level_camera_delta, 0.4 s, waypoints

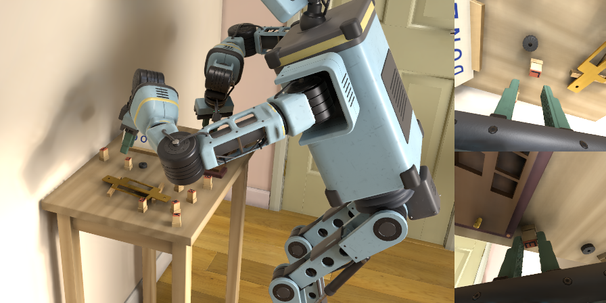R -14 830 1722, -10 95 31, -95 0 -31, 22. L -243 792 1519, -30 95 8, -21 1 -98, 34. Base. Camera 863, 2 46 89, 100 -5 0

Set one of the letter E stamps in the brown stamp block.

R500493500500500500490 L500500500 B500500500
